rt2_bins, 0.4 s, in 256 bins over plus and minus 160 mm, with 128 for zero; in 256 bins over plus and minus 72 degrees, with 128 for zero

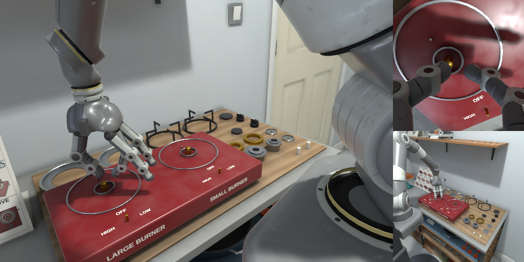R 568 105 953, 0 0 -100, -72 -70 0, 15, tips 0 -22 175, 30 100 174, 0 17 177, -30 101 174. Base. Camera 46 322 1289, 64 -64 -43, -73 -68 -6

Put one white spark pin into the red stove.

0 101 65 138 128 129 133 217 128 128 129 128 140 120 128 129 128 128 138 120 128 128 128
